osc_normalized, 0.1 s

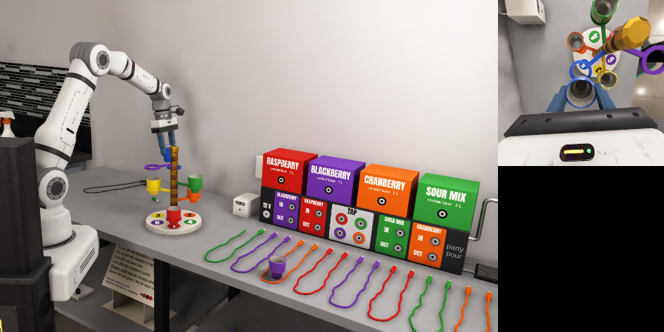R 546 -282 1129, -8 -15 -99, -88 47 0, 52. Base. Camera -1110 -522 1518, 97 -5 -26, -4 -100 5

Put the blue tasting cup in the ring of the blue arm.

[-0.006, -0.010, -0.004, 0.000, 0.000, 0.000, 0.23, 0.000, 0.000, 0.000]
